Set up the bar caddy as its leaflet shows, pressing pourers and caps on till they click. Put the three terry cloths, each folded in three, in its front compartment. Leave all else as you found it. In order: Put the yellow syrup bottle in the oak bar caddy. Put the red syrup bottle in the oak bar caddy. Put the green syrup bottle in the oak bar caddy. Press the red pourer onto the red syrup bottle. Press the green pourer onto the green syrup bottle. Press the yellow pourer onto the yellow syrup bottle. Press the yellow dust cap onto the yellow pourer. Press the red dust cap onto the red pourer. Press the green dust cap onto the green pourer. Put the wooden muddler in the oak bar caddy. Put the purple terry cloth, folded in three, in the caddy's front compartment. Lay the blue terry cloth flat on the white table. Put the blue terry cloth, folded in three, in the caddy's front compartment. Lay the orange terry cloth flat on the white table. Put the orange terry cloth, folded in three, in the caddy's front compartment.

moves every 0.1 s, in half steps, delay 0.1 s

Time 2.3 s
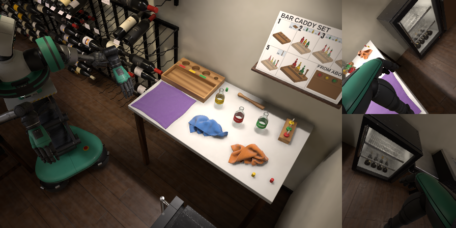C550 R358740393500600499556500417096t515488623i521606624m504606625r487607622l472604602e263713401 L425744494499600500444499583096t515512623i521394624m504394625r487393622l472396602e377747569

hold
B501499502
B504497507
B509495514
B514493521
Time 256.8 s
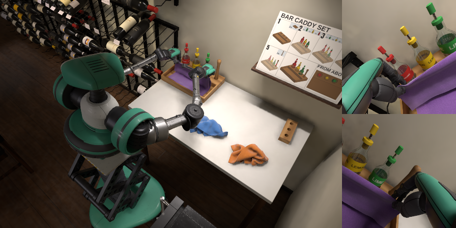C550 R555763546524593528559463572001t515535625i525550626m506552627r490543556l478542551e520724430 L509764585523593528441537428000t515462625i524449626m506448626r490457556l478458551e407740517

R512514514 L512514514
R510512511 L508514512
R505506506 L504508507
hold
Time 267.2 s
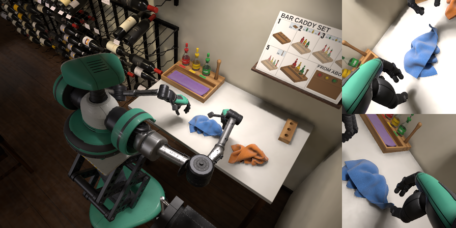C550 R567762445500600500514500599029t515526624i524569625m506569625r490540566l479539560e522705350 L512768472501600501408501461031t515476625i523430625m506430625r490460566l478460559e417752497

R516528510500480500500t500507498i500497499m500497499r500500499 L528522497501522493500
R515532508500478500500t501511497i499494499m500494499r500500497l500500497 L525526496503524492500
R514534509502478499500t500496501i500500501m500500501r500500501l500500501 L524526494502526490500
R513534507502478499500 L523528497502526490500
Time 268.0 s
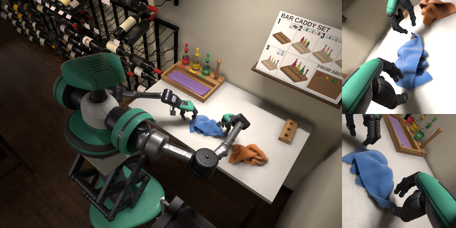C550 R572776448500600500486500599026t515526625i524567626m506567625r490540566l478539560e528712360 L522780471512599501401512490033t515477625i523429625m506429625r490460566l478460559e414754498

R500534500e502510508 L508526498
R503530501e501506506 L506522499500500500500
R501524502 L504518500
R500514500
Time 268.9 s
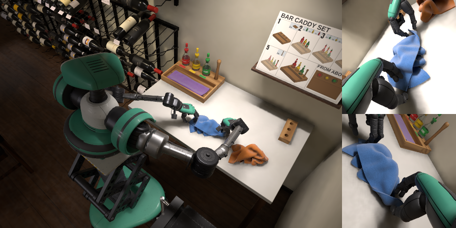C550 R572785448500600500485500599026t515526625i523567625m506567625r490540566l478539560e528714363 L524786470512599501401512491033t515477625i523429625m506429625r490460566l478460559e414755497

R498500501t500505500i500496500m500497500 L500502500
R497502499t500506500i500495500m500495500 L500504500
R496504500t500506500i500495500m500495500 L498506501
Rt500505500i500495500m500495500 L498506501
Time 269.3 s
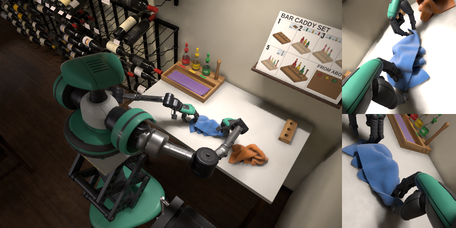C550 R572785448500600500485500599018t515531625i524563626m506564625r490540566l478539560e528714363 L524787470512599501401512491033t515477625i523429625m506429625r490460566l478460559e414755497

R497500499t500505500i500495500m500495500
Rt500505500i500494500m500495500
R500500500t500505500i500494500m500495500 L500500500
Rt500505500i500494500m500495500
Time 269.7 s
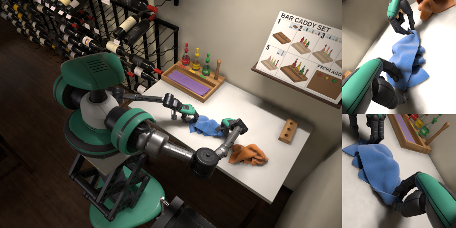C550 R571785448500600500485500599006t515537625i524557626m506558625r490540566l478539560e528714362 L523787470512599501401513491033t515477625i523429625m506429625r490460566l478460559e414755497

Rt500505500i500494500m500495500
Rt500507500i500493499m500495500
Rt500508499i500493498m500494500
Rt500507499m500493499
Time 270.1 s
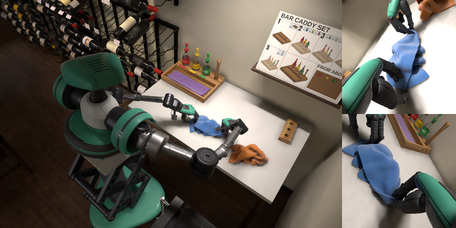C550 R571785448500600500485500599000t515538626i525552626m506553626r490540566l478539560e528714362 L524787470512599501401512491033t515477625i523429625m506429625r490460566l478460559e414755496

Rt501513496i497493498m500494497
Rt503529488i495487495m499488492r500500498l501501498
Rt505543477i492480490m498481487r500500497 L500502500
Rt506546475i492478489m497480487r500500497l501500497 L500504500
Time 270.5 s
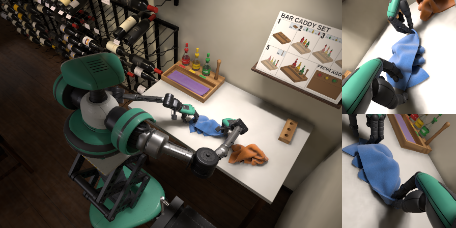C550 R571785448500600500485500599000t515539626i525550626m508552626r490540565l479539559e528714362 L524787470512599501401512491033t515477625i523429625m506429625r490460566l478460559e414755496

Ri492479489r500500497l500500497 L500504500
Ri492480490r500500497 L500504500
Rr500500497l500500498 L500504500
Rr500500497l501501498 L500504500
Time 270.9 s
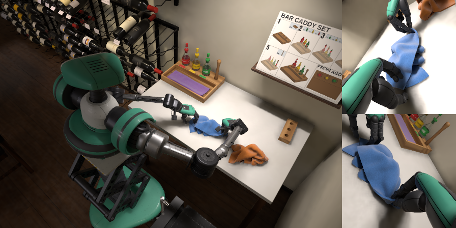C550 R571785448500600500485500599000t514542625i524549625m506552626r490540561l479540555e528714362 L524788470512599501401513491033t515477625i523429625m506429625r490460566l478460559e414756496

Rl501501498
Rr500501497l500501498
Rl500500498
Rl500501498
Rr499501499
Rl500501499
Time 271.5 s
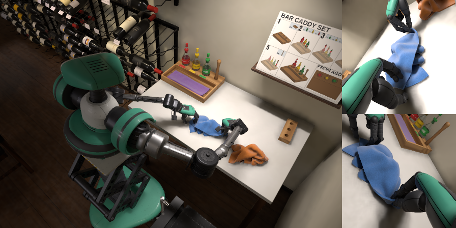C550 R571785448500600500485500599000t514542625i524549625m506552626r490541557l479541552e528714362 L524789470513599501401513491033t515477625i523429625m506429625r490460566l478460559e414756496

Rr500502499 Lt500493500i500504500m500505500
hold
Rr500502499 Li500504500m500505500
Lt500495500i500504500m500505500
L499502498t500495500i500504500m500505500
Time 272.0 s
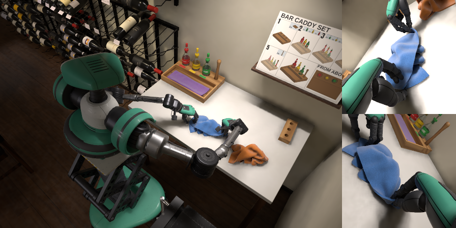C550 R571785448500600500485500599000t514542625i524549625m506552626r490543556l478542551e528714362 L524789470513599501401513491023t515471625i523433625m506433625r490460566l478460559e414756496

Lt500495500i500504500m500505500
L500504500t500495500i500504500m500506500
Lt500495500i500504500m500506500
Lt500494500i500505500m500506500
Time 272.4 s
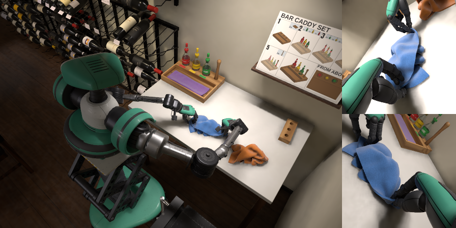C550 R571785448500600500485500599000t514542625i524549625m506552626r490543556l478542551e528714362 L524789470513599501401513491013t515466625i524437625m506438626r490460566l478460559e414756496

Lt500494499i500505500m500506499
Lt501493499i500505500m500507499
Lt501493499i500506499m500506499
Li500507499m500502499
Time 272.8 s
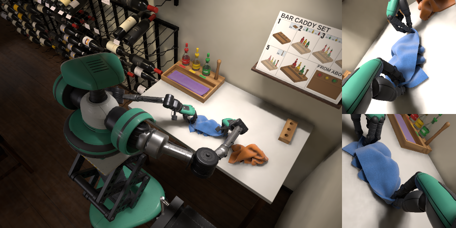C550 R571785448500600500485500599000t514542625i524549625m506552626r490543556l478542551e528714362 L524789470513599501401513491004t514461625i524441626m507443626r490460566l478460559e414756496

Lt501498499i500507499
Li499507500
L497504499t501491497i498504498m499505498
Lt503475490i497510495m499512495r500499498l501500499
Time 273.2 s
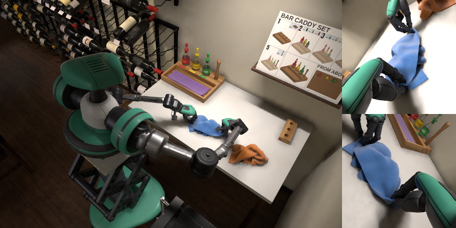C550 R571785448500600500485500599000t514542625i524549625m506552626r490543556l478542551e528714362 L524789470513599501401513491002t514462625i524446627m507444625r490460566l478460559e414756496

Lt505462481i496517491m498518491r500500497l501500497
Lt507459477i495520490m498520489r500500497
Lm497520488r500500497
Lt506460477i491515493r500500497l501500498
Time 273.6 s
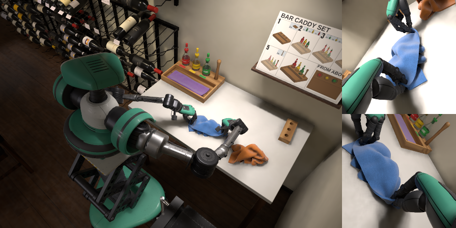C550 R571785448500600500485500599000t514542625i524549625m506552626r490543556l478542551e528714362 L524789470513599501401513491000t515458625i527449624m508444626r490460563l479460556e414756496

L500504500t506460477i493516492l501499498
Lr500500497l500499498
Lm498521488l500500498
Li495518491r500499497l500500498
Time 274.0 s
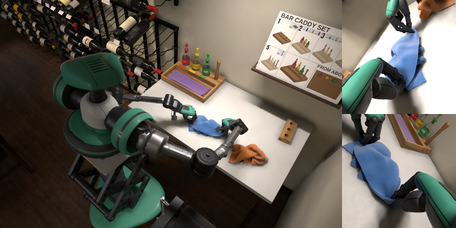C550 R571785448500600500485500599000t514542625i524549625m506552626r490543556l478542551e528714362 L524789470513599501401513491000t512457624i523448625m506444626r490460560l479459554e414756496

Ll500499498
Li496518491
Li494516492r500499499l500499499
hold
Li495517491r500499499
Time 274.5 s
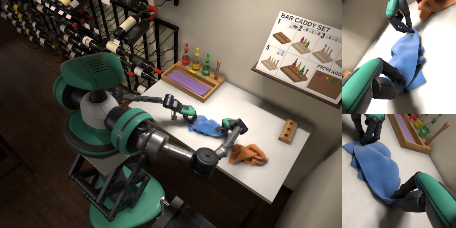C550 R571785448500600500485500599000t514542625i524549625m506552626r490543556l478542551e528714362 L524789470513599501401513491000t513457624i524449625m506444626r490459557l478459552e414756496

Li494516492r499499499l500500499
R500498500
R500490500 L501494502r500499499
R500480500 L501482502i497518491
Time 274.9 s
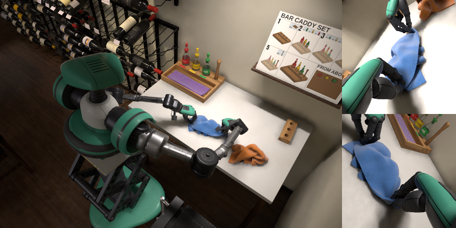C550 R571785448500600500485500599000t514542625i524549625m506552626r490543556l478542551e528714362 L524789470513599501401513491000t511456624i522449625m506444626r490458556l478458551e414756496

R502470499 L504470503r500499500
R502466499 L504462503
R502464499503506501500 L502460504502496499500
R503462501507512501500 L503460505501490497500
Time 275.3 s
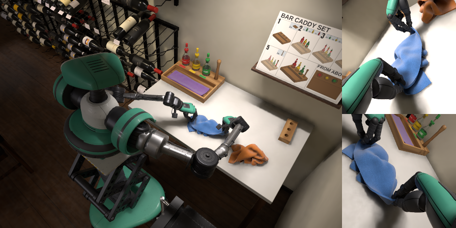C550 R572780448500600500485500599000t514542625i524549625m506552626r490543556l478542551e528713361 L524783471513599501401513491000t511456624i523449625m506444626r490457556l478458551e415754497

R504460500509516500500 L506456508500486496500e513482511
R506462499509518500500 L508454512500486496500e517472520
R509462500509518500500 L510456515503484496500e517472516
R513462502509518500500 L511458517503484496500e516470514
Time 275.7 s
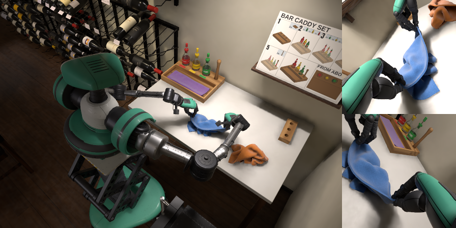C550 R573772448500600505496495600000t514542625i524549625m506552626r490543556l478542551e526710357 L525775472515599502403515483000t511456624i523449625m506444626r490457556l478458551e418751499

R513464502509518500500 L511458517503484496500e516464519
R513466502509518500500 L512460519501486497500e516460521
R513470504509516500500 L513464520500486496500e515460519
R513472504509516500500 L514466522500486496500e515458519
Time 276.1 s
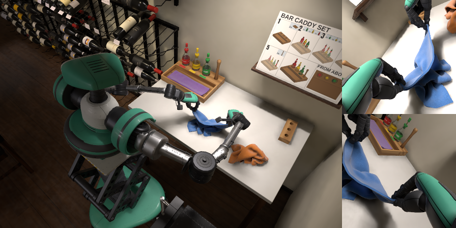C550 R575764449502599512509488599000t514542625i524549625m506552626r490543556l478542551e525708354 L528766476517598506406518472000t511456624i523449625m506444626r490457556l478458551e421743503

R511478503506514499500 L511472521501488497500e512460519
R510480502506512499500 L509476518501490497500e510470511
R507488501 L506484512
hold
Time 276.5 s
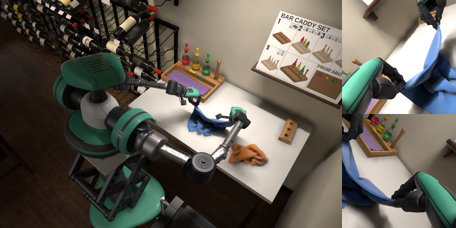C550 R578759450504599517519483597000t513542625i524549625m506552626r490543556l478542551e524707352 L531760481519598508409520464000t511455624i523449625m506444626r490457556l478458551e424736506

hold
hold
R500498500
hold
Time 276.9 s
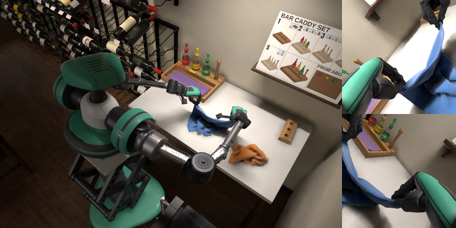C550 R578759450504598517520482596000t513542625i524549625m506552626r490543556l478542551e524707352 L531760482519598508409520463000t511455624i523449625m506444626r490457556l478458551e424735506

hold
R500500500
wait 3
R504488503500504500500 L503488505502498499500
R510476506502506499500 L508476512501496497500e506478508
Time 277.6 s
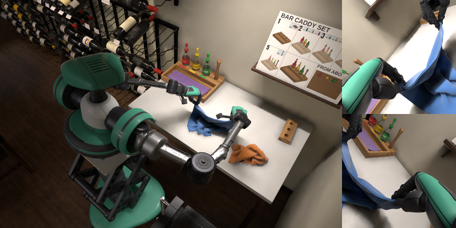C550 R579759450504598517520482596000t513542625i524549625m506552626r490543556l478542551e524707352 L531759482519598508409520463000t511455624i523449625m506444626r490457556l478458551e424735506

R513468507504506498500 L512468519501496497500e507464514
R515466508504508498500 L511466521501496497500e506466512
R514460511503508501500 L512462523503496496500e505472506
R514458511503508501500 L513458525502494495500e506466508
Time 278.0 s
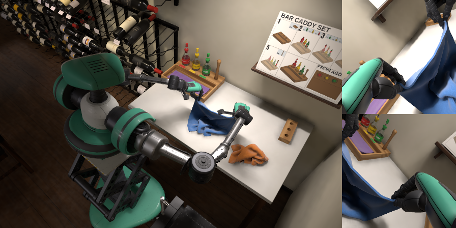C550 R582752452506598519525480595000t513542625i524549625m506552626r490543556l478542551e524707353 L534753486521597509411523461000t511455624i523449625m506444626r490457556l478458551e425729508

R517454511504510498500 L515454524502494495500e507458510
R520454512504510498500 L516454526503494496500e508458507
R521452514504510498500 L516450526502494495500e508452507
R521450514504510498500 L516448526502494495500e506450508
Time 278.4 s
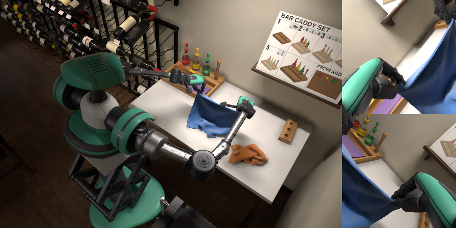C550 R586743455507598521531478592000t513542625i524549625m506552626r490543556l478542551e526707355 L537744491523597512413526457000t511455624i523449625m506444626r490457556l478458551e427721510

R520448512504510498500 L516448526502494495500e505444506
R520448512504508498500 L516448526503496496500e506444503
R519446515505508497500 L516446526504498495500e504444503
R519450515504508498500 L516450526504498495500e502446499
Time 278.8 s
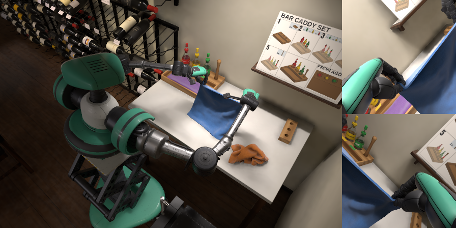C550 R590732458510597523537475590000t513542625i524549625m506552626r490543556l478542551e528706359 L541733497526596514416530455000t511455624i523449625m506444626r490457556l478458551e428710511

R519448515504506498500 L516448526502498495500e501442497
R519450515504506498500 L513450525502498495500e498444496
R518454513504506498500 L513454525503498496500e501454493
R518454513503506496500 L513454525503498496500e500454491
